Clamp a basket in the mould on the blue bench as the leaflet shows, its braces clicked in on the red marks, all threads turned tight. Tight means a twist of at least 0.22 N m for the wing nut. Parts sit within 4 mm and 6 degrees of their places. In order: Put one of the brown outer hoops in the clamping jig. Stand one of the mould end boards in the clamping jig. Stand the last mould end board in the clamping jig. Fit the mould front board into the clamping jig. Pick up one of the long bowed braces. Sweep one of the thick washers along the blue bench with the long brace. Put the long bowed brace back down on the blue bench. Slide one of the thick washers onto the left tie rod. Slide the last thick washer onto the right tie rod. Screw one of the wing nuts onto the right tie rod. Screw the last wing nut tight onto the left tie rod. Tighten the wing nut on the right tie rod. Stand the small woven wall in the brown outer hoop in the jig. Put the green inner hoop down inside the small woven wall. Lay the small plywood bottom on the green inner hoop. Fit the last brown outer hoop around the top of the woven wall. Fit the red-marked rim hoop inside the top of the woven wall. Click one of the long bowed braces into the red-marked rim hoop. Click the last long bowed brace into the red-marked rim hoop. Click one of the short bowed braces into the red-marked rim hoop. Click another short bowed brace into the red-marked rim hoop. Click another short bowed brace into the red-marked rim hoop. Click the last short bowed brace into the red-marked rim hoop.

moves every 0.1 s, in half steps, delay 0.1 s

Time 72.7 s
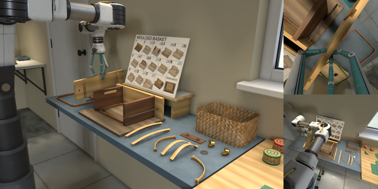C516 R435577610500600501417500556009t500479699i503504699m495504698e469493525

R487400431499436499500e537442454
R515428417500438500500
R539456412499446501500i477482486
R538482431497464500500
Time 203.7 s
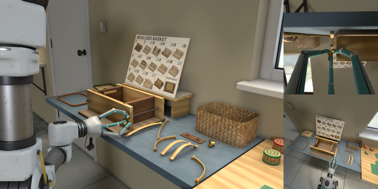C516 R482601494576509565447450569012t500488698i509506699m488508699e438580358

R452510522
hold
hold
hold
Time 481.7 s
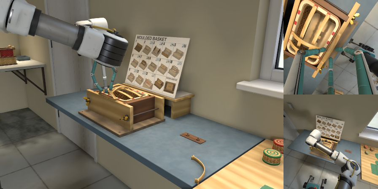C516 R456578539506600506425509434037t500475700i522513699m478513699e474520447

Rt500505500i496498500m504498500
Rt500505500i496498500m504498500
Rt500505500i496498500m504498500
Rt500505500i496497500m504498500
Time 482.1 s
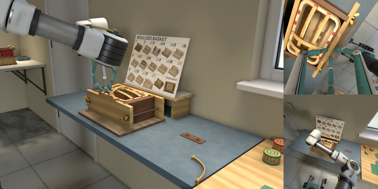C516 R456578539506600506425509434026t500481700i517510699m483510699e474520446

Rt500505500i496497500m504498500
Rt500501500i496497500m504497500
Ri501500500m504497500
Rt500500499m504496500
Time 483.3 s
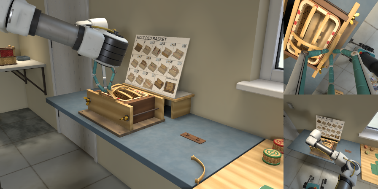C516 R456578539506600506425509434014t500485700i511508699m491508699e474520446

hold
R498482501500502500500
R504462502500508500500
R522436510501538502500e509464513
R543420518500570503500e513440523
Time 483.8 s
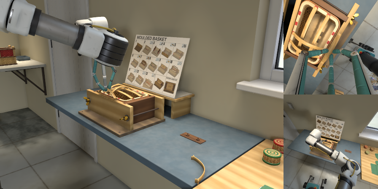C516 R456576539506600506424509435013t500484700i510508699m491508699e474519447

R555418526498594504500e514420531
R555428532498604504500e506426537
R550448536498608501500e500430543
R547466541497610500500e490448546
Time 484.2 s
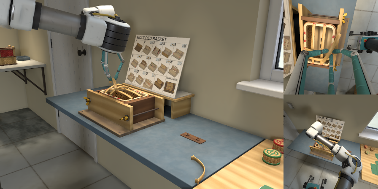C516 R465564542506600502403506476013t500484700i510508699m491508699e476507452

R547496541499610498500e484472549
R548526540500610497500
R542568535499604496500
R532590530499592496500
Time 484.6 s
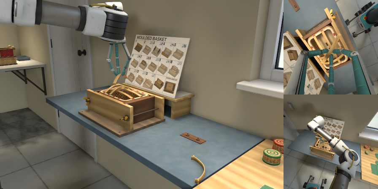C516 R473562549506600497409507540013t500484700i510508699m491508699e474501460

R517576520499562496500
hold
R500510500
R497500497502502499500
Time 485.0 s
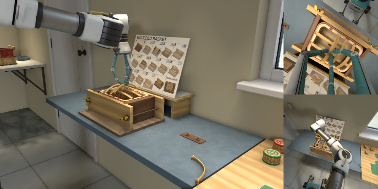C516 R478574553505600493433509574013t500484700i510508699m491508699e469507465

hold
hold
R500508500501502502500
R502518499
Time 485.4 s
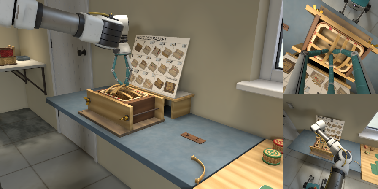C516 R478575553506600494434509574013t500484700i510508699m491508699e469508465

R502524499501502502500
R500520500
hold
R497504500
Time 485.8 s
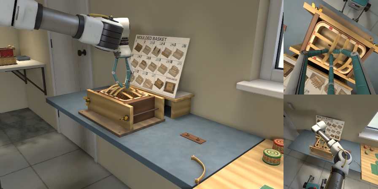C516 R479578553505600494435507575013t500484700i510508699m491508699e469509465

hold
hold
hold
Ri498497499m502496499
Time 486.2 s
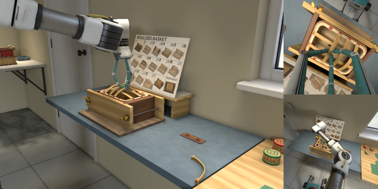C516 R479579553505600494435507575013t500484700i510508699m491507699e469510465

Rt500503499i500498499m500498499
Rt500499500i505501500m495501500
Rt500496500i507502501m491502501
Rt500496500i507502501m491502501
Rt500496500i505502501
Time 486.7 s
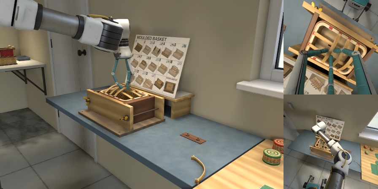C516 R479579553505600494435507575023t500482700i515509699m485509699e469510465

Rt500499500i502501500m498501500
hold
R497494500m501500500
R497482500
R499470498501500502500
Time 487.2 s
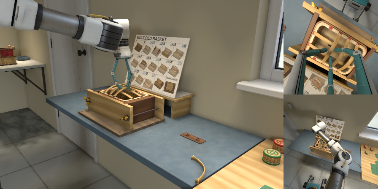C516 R479579553505600494435507575028t500480700i518510700m482510700e469510465

R506472489507500505500
R513484478511500509500
R513494478509500508500
hold
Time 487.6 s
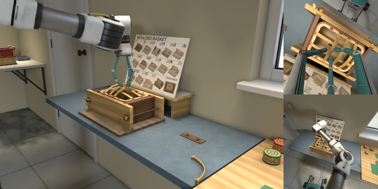C516 R480575552503600497434504575028t500480700i518510700m482510700e471509461

hold
hold
hold
hold
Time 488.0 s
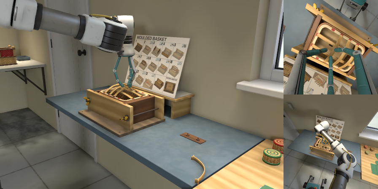C516 R481575550500600500434500575028t500480700i518510700m482510700e472510459

R497504500t500501500i499500500m501500500
R497510500t500511496i487492495m514492495
R496516498t500502500i498499500m502499500
R496516498t500506499i492496498m508495498
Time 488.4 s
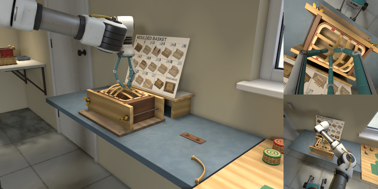C516 R481577550500600500434501575013t500486698i511506697m490506697e472510459

R495518497t500517494i480488491m520488491
R495522497t500499501i503502502m496502502
R495526497i509506504m490507504
R495528497i512508506m487510506
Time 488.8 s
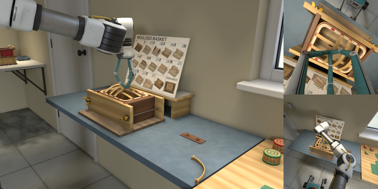C516 R480578550501600500434500575001t500489698i505502695m495501695e472511458

R495528497498500501500i513508506m486510506
Ri514508507m486510507
Ri515509507m486510507
Ri516509507m485510507
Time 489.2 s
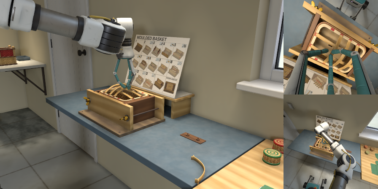C516 R480578550501600501434500575011t500484700i508505696m491505696e472511458

Ri516509507m485509507
R496532495i516508507m485508507
R497512497t500495500i520511506m481510506e502496499
R500478497i520511505m481510505
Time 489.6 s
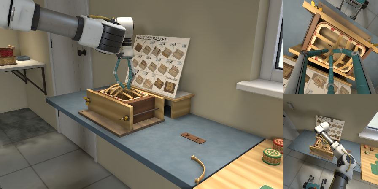C516 R480577550500600502434499575019t500484700i512508699m486509699e472511458

R516458478496498501500i520510504m482509504
R539456444497494500500i509504501m490504501
R557464404500488500500i492495497m508495497
R564484379500484500500i487492497m513492496
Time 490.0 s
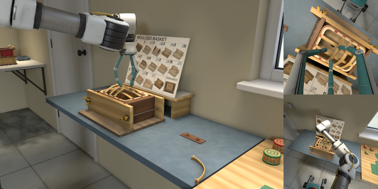C516 R484572545500600500433500574050t500479700i532518703m468518703e474508455

R565498374500480500500i488493497m512493497
R556508373500478500500e530496380
R551518373500476500500e523496378
R546528374500474500500e516496379
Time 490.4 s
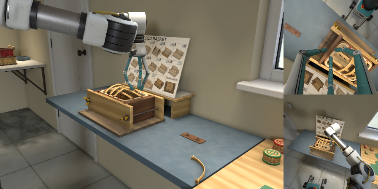C516 R496573524500600500425500566030t500479700i519511700m481511700e481508435

R550538379499474498500
R554546383499472498500
R562548389500472500500
R567550391498474501500
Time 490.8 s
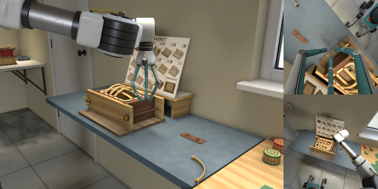C516 R505580503500600500415500553029t500479700i518510700m482511700e483507415

R573548393500474500500
R576548396500476500500
R579546396499476498500
R578544394499478498500
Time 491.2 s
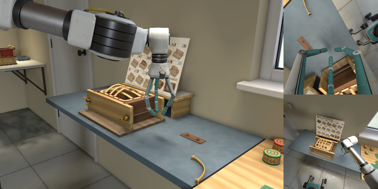C516 R518589485499600501408499539029t500479700i518510700m482511700e482507401

R576542393499478498500
R574540390502478499500e490490450
R571540390502478499500e491490457
R568540387502480499500e492494464
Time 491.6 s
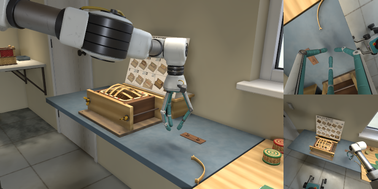C516 R532596466500600500404499527029t500479700i518510700m482511700e480507392

R565542387499482498500e491498471
R564544385499482498500
R563544384499482498500
R561544385502484499500
